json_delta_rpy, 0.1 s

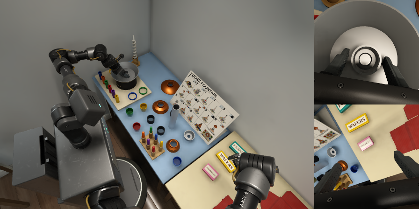R 605 -299 1089, 17 16 -97, -3 -98 -17, 110. L 352 625 859, 48 14 -87, 29 -96 0, 70. Base. Camera 191 -323 1867, 24 50 -83, 93 -37 4

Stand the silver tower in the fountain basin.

{"left": {"position": {"x": -1.0, "y": -0.1, "z": 4.4}}}
